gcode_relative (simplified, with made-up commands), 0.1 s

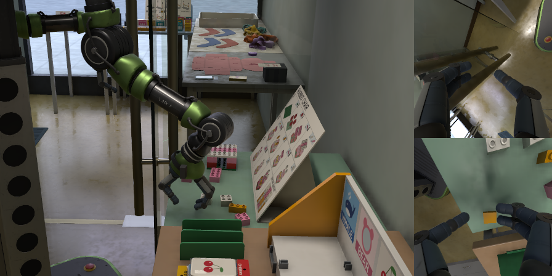R 216 -463 803, 0 1 -100, 66 -75 -1, 43, tips 0 -31 130, 12 28 131, -12 30 131. L 336 167 966, 52 -11 -85, -83 18 -53, 41, tips 0 29 145, 12 -28 147, -12 -28 147. Base. Camera -383 -1380 1436, 54 75 -37, 82 -58 2

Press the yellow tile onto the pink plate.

T1 G91 G1 X-2.6 Y-4.4 Z-3.5 A0.0 B-0.2 C-0.2 S41.0
T1 M100 (thumb) 0.0 -3.0 2.5
T1 M100 (index) 0.0 2.8 0.9
T1 M100 (middle) 0.0 1.2 0.8
T2 G91 G1 X0.0 Y0.0 Z0.0 A0.0 B0.0 C0.0 S40.8
